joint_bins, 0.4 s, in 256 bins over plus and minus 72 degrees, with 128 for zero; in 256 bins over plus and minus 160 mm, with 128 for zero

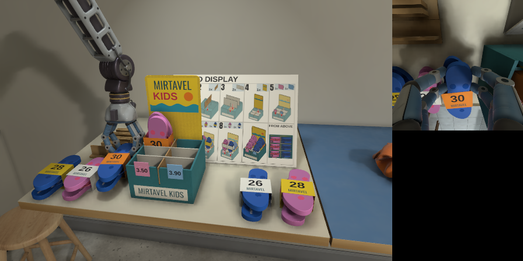R joints -16 50 105 -8 33 67, 716 120 80, -10 -11 -99, 72 -69 0, 43, tips 19 -27 146, 18 32 146, -18 31 146, -18 -28 146. Torso joints 525. Base. Camera 514 -662 475, 47 78 -41, 85 -53 -4

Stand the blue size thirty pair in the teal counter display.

132 103 144 146 124 110 53 128 128 128 128 128 128 128 128 128 128 128 128 128 128 128 128
